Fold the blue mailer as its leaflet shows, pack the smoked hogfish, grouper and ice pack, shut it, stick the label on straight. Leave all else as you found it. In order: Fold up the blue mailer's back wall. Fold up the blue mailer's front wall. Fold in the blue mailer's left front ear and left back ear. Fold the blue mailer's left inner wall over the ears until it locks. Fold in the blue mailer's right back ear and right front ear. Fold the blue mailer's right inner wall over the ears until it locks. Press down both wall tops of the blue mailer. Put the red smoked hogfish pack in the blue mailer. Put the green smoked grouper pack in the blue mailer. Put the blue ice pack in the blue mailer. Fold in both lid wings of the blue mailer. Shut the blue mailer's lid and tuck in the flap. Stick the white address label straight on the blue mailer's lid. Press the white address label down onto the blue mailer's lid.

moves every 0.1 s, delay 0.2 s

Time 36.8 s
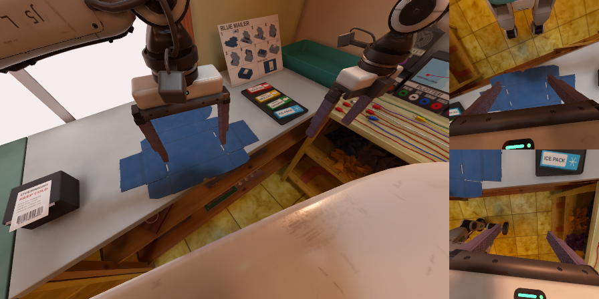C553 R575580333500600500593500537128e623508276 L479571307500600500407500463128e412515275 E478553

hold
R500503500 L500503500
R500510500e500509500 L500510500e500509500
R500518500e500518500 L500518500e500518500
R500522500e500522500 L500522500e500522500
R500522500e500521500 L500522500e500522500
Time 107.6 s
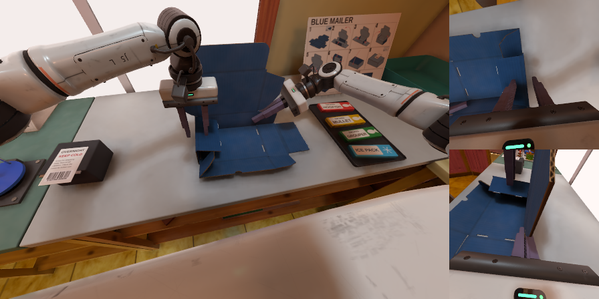C554 R523598360419558490486498599002e607549299 L475589333500600503401501484046e413530289 E486554

L499506499
hold
L497504500498498499510
L493497501498493494500
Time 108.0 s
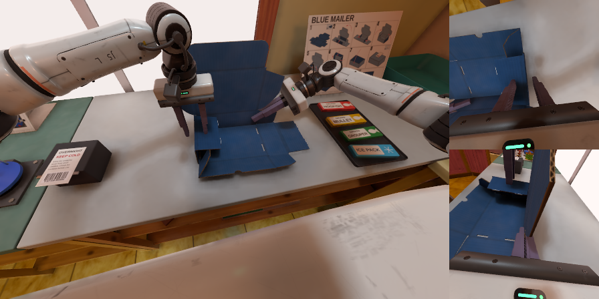C554 R523598360419558490487499599002e608549299 L474589333502600504401502484046e412529288 E486554

L487490499498486490520
L479487495498479488500
L474490490498474488530
L472495486497471490500
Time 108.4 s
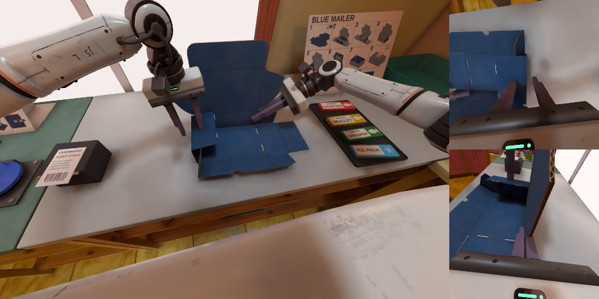C554 R523598360419558490487499599002e608549299 L469585332514599503408514464066e403531283 E486554

L473500484496470491511
L475504482495470492500
L478506482496470492510
L484509482497470492500
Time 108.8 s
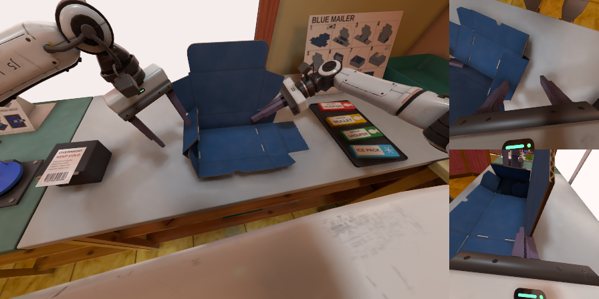C554 R523598360419558490486499599002e608549299 L458584325526596508435523427087e385534271 E486554

L488509483498470492510
L492510483499470491500
L496510484500470491510
L501509487502470491500
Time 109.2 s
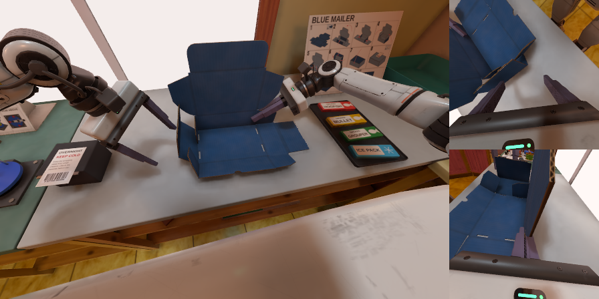C554 R523598360419558490486499599002e608549299 L452588317532593519478527406107e374539257 E486554

L505508490503473492511
L505506492503479493500
L504504495502486495500
L502502498501493498500
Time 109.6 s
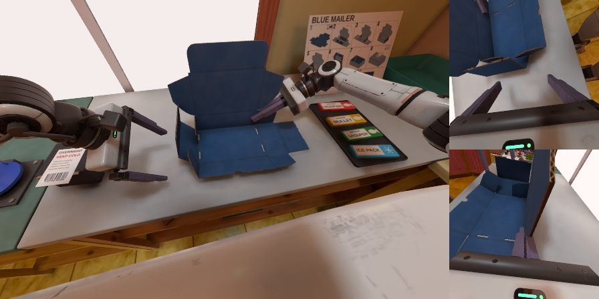C554 R523598360419558490486499599002e608549299 L453591313532587536519532407128e369542247 E486554

hold
hold
L505500494499495502500
L511499488498488505500
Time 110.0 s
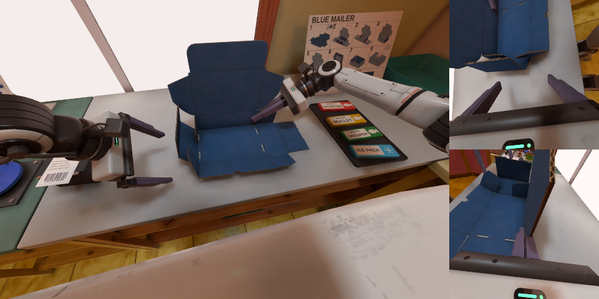C554 R523598360419558490486499599002e608549299 L454591312532586539526532409128e369542246 E486554

L517500488498481506500e523494541
L521503490499475507500
L523506490499472509500
L524506491499471509500e567490563
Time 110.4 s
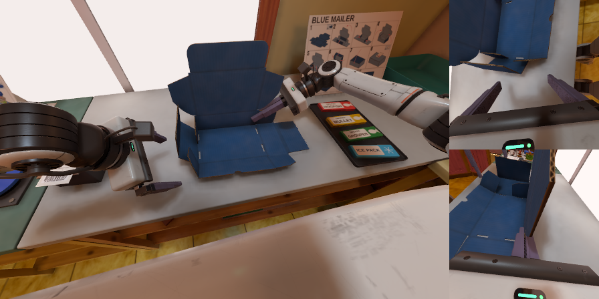C554 R523598360419558490486499599002e608549299 L460592307513589543546533418128e379541263 E486554

L522506494500473508500e566480550
L518505497501478507500e557477535
L511503503500486504500e537481518
L504501509500494501500e512485505
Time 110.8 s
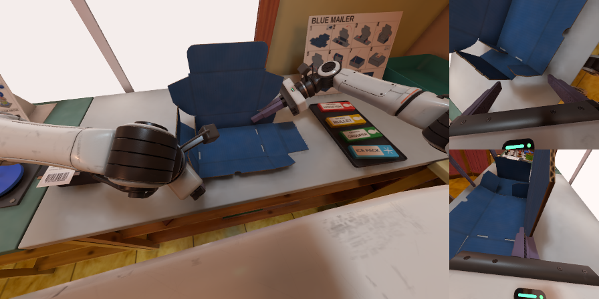C554 R523598360419558490486499599002e608549299 L470595304484589543570541441128e406535285 E486554

L500496514499501498500e495486497
L500492516498505495500e481488491
L501490520497507492500
R500503499 L502491522495508491500
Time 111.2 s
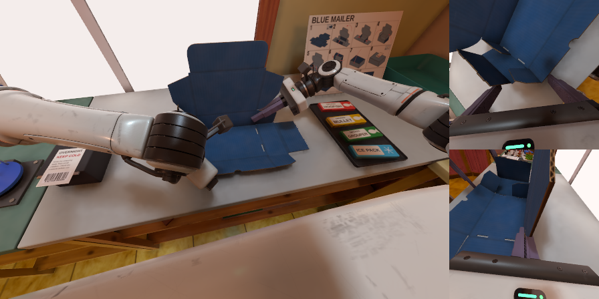C554 R523598360419558490487499599002e608549299 L470593309485590542572539442128e406528285 E486554

L502491525496508492500
L501494524497506494500
L501496522498504497500
L501498519500503500500
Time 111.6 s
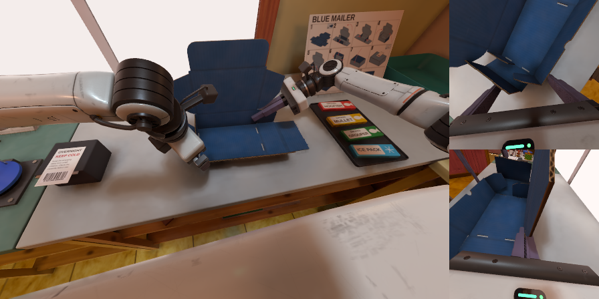C554 R523597360419558491487498599002e608549299 L471588319499593536568527432128e398528281 E486554

L501500512
L500501505501500500500
hold
hold
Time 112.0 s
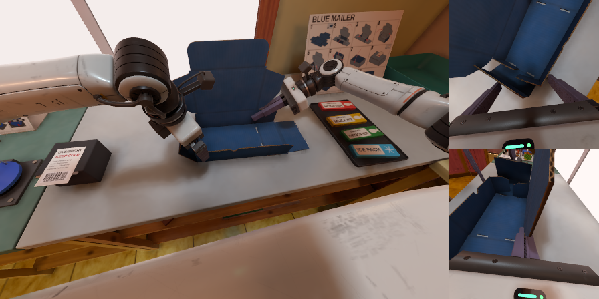C554 R523597360419558491488498599002e608549298 L471588324501594535566526429128e398528281 E486554

L503500503503504500490
L506500506505509501490
L509500506506512502490
L510499504507514502476
